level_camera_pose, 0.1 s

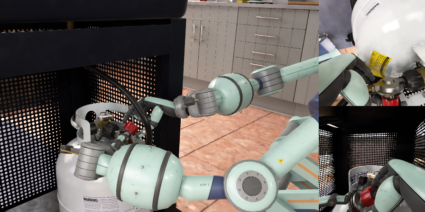R -66 347 824, -68 70 -21, -64 -42 65, 33, tips 15 13 124, 15 80 125, 6 44 75, -10 40 66. L -73 380 771, 28 -21 94, -20 -97 -16, 44, tips 15 -18 124, 21 -76 125, 4 -77 125, -13 -77 122. Camera 922, 1 32 95, 100 -3 0
R483587456432570479436458565033t500500500i500500500m500500500r500500500 L482595443528479594480403484044t500500500i500500500m500500500r500500500

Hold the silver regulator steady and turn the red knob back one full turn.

R483587456432570480437458565033t500500499m499500500 L482595443528478594480403484044i500499500
